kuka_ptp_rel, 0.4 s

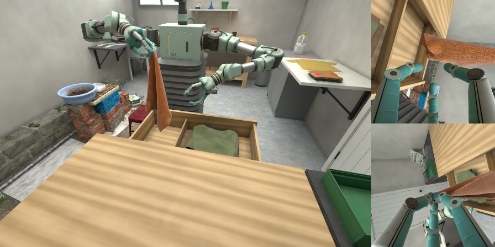R joints 100 42 -82 112 -104 41 36, 548 -1 1205, 44 81 -39, -61 -5 -79, 0, tips 0 -4 148, 5 5 148, -10 8 148. L joints 70 69 -87 129 -115 23 28, 459 142 977, 45 -76 -47, 64 -9 76, 50, tips 0 33 146, 29 -17 147, -29 -17 146. Torso joints 362. Base. Camera 1236 319 1358, -80 -19 -57, -24 97 1

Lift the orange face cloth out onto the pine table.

R: PTP_REL {A1 2.72, A2 -0.74, A3 -1.63, A4 3.54, A5 -13.73, A6 5.95, A7 15.68}
R: GRIP(51.9)
L: PTP_REL {A1 -1.38, A2 -1.28, A3 2.38, A4 0.84, A5 -7.02, A6 2.89, A7 6.27}
L: GRIP(50.4)
